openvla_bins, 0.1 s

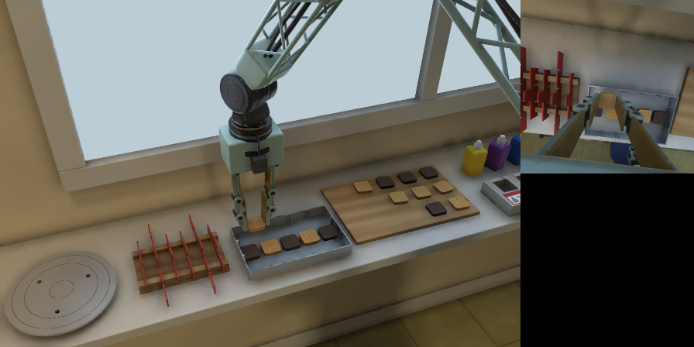R -13 101 1197, 3 80 60, 95 -21 24, 41. Camera 873, -1 -80 -60

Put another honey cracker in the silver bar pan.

127 130 129 128 128 128 56
